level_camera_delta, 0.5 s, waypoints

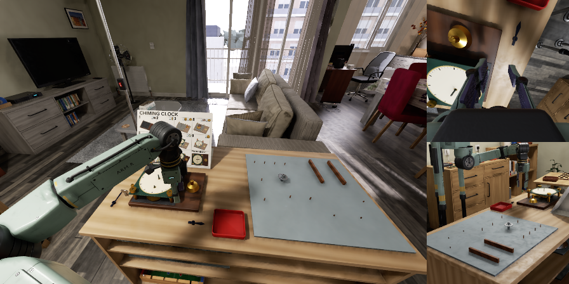R -133 479 380, 0 100 -1, 13 -1 -99, 42. Base. Camera 606, 0 56 83, 100 0 0

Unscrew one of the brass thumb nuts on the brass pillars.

R475486521500620501500 B500500500
